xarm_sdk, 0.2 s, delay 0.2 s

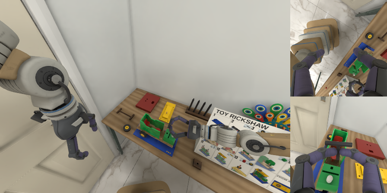R 375 -177 957, 54 78 -32, 84 -49 22, 4, tips 0 -11 130, 0 9 131. L 269 150 1096, 0 -1 -100, 100 -8 0, 65, tips 0 42 146, 0 -40 147. Base. Head -7 41. Camera 102 -12 1413, 75 -9 -66, -12 -99 0
right.set_servo_cartesian([375.3, -177.0, 957.2, 145.8, -67.5, 91.9])
right.set_gripper_position(24)
right.move_thumb(0.0, -11.2, 129.7)
right.move_index(0.0, 9.0, 130.5)
left.set_servo_cartesian([269.5, 150.5, 1096.0, 179.7, 0.4, 85.2])
left.set_gripper_position(441)
left.move_thumb(0.0, 41.6, 146.2)
left.move_index(0.0, -40.4, 146.8)
base.move(0.0, 0.0, 0.0)
head.move(-7.2, 41.0)

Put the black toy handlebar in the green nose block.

right.set_servo_cartesian([377.2, -180.5, 944.3, 176.4, -78.3, 59.3])
right.set_gripper_position(0)
right.move_thumb(0.0, -8.4, 128.0)
right.move_index(0.0, 4.9, 128.5)
left.set_servo_cartesian([269.5, 150.7, 1095.9, 179.7, 0.4, 85.2])
left.set_gripper_position(443)
left.move_thumb(0.0, 41.7, 146.2)
left.move_index(0.0, -40.7, 146.8)
base.move(-0.2, 0.1, 0.0)
head.move(-7.3, 41.0)
